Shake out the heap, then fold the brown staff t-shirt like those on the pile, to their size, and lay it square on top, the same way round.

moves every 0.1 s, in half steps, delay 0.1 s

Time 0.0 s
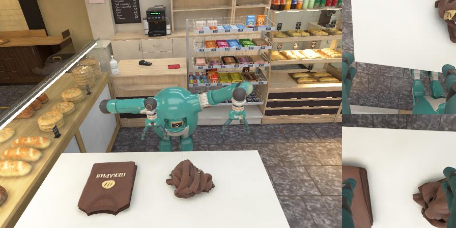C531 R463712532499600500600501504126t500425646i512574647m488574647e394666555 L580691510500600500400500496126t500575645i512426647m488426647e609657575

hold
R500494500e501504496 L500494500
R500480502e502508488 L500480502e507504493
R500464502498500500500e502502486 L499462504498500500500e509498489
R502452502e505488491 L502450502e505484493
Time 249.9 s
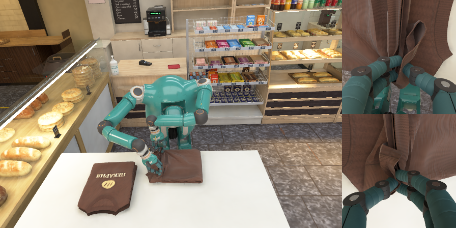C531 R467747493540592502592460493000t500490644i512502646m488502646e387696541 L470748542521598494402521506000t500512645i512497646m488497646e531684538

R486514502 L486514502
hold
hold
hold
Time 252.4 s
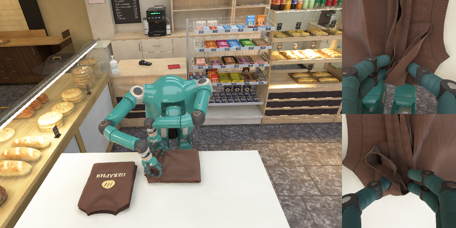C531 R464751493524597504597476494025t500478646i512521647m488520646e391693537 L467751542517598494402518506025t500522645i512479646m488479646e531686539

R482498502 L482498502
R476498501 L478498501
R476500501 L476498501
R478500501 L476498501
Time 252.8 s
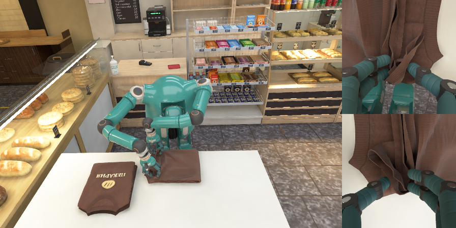C531 R460751493524597503597476494025t500478646i512521647m488520646e388692539 L463751542518598494402518506025t500522645i512479646m488479646e527685540

R478498501 L478498501
R478498501 L478500501
R480496502t500496500i500504500m500505500 L480498502t500504500i500496500m500496500
R486484500t500487500i500512500m500513500 L488484502t500512500i500488500m500488500
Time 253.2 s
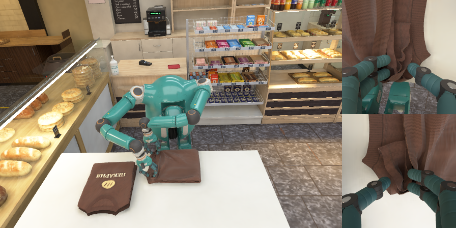C531 R455750493524597504597476494025t500478646i512521647m488520646e385691541 L458751542518598494402518506025t500522645i512479646m488479646e522685542

R494472500t500488500 L496470500t500512500i500488500
R500464500 L500464500
R502464500 L500464500
R500464500 L500464500
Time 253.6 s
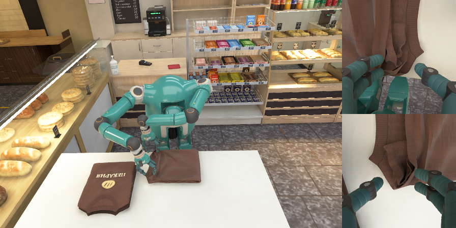C531 R454744493524597503597476494049t500466646i512532647m488533646e384688541 L457744543517598494402518506049t500534646i512468647m488468647e522681541

R500466500 L500466498
R500480500 L500480500
hold
R500500500 L500500500
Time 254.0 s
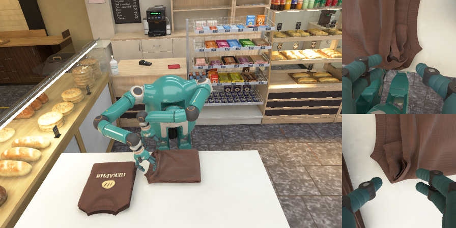C531 R454739493524597503597476494050t500466646i512533647m488533646e384686540 L457739543517598494402518506050t500534646i512467647m488467647e522679541

hold
hold
R502502500t500496500i500504500m500504500 L502502502t500504500i500496500m500496500
R504506498t500487500i500513500m500512500 L506506502t500512500i500487500m500487500
R506508498t500483500i500518500m500517500 L506508502502500498500t500517500i500483500m500482500
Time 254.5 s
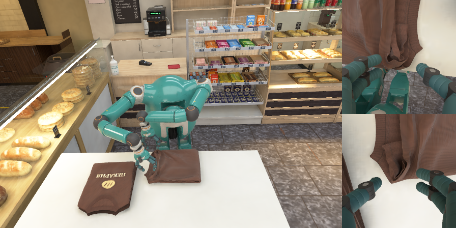C531 R454739493524597504597476494059t500461646i512537647m488537647e384687540 L458739543518598494402518506059t500539646i512463647m488463647e522679541

R506506498i500514500 L506506502502500496500m500486500
R504506498 L506506502
R504506498 L506508502500500498500
R504508498 L506508502500500496500
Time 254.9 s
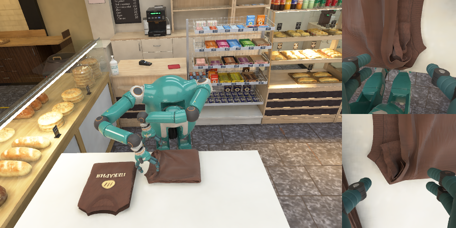C531 R455741493524597504597476494085t500449646i512551647m488550646e385687540 L459741543519598494402520506085t500552646i512450647m488450647e522680541

R504506498498502500500 L506506504
R504506498 L506506504500500498500
R504506498 L508506502500500498500
R506508498 L506506502e500488498
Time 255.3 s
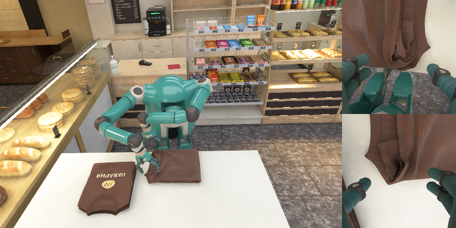C531 R456742492524597503597476493085t500448646i512551647m488550646e386688539 L460742544522597494403522506085t500552646i512450647m488449647e522680541

R504506498 L506506502500498496500e498482498
R504506498 L506506502e498490500
R504508498 L506510502502500498500
R502516498 L504518500
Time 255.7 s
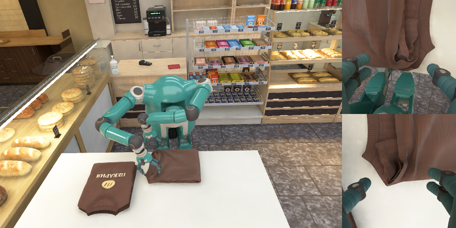C531 R457743492524597502597476493085t500448646i512551647m488550646e387689539 L462744544524597495403524506085t500552646i512450647m488449647e522678541

R500528500 L502526500
R500532500 L500530500
R500530500 L498530500
R500530500 L500530502
